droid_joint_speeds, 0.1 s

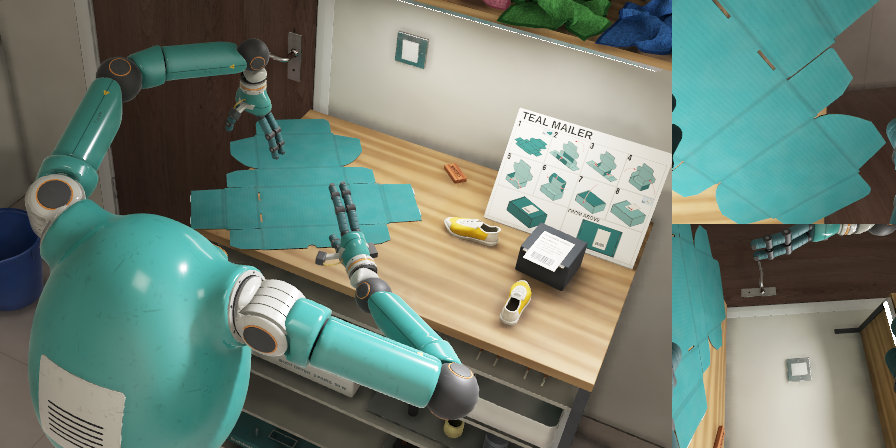R joints 17 81 -26 137 110 15 -42, 429 -159 1069, 69 72 7, -5 -4 100, 126, tips 0 -75 146, 12 74 147, -12 74 147. L joints 116 44 -95 63 -70 85 123, 599 150 1052, 7 4 -100, 13 99 5, 126, tips 0 75 145, 12 -74 147, -12 -74 147. Torso joints 470. Base. Camera -890 -768 2261, 70 32 -64, 46 -89 6

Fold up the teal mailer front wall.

[0.00, 0.00, 0.00, 0.00, -0.01, 0.00, 0.01, 0.00, 0.000, 0.000, 0.000, 0.000, 0.000, 0.000, 0.000, 0.000, 0.000, -0.04, -0.15, -0.09, -0.01, -0.03, -0.20, 1.01, 0.00, 0.000, 0.000, 0.000, 0.000, 0.000, 0.000, 0.000, 0.000, 0.000, 0.000, 0.000, 0.000, 0.00]
